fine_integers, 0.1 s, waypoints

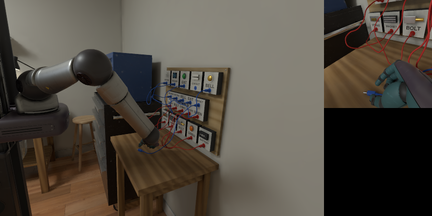R 499 -17 59, -29 66 -69, 92 40 0, 10, tips 14 29 125, 15 65 125, 6 43 74, -10 40 66, -21 39 59. Base. Camera 200 -785 456, 46 86 -23, 89 -46 4
49906,-1734,5902,-13183,-20178,-5562,1007,1446,2908,12464,1495,6528,12496,625,4301,7393,-1023,4000,6599,-2118,3897,5946,0,0,0

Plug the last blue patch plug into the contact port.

49616,-1727,3799,-12897,-20310,-5439,1106,1462,2859,12369,1457,6478,12487,613,4326,7376,-1031,3991,6603,-2157,3896,5954,-7,-2,0
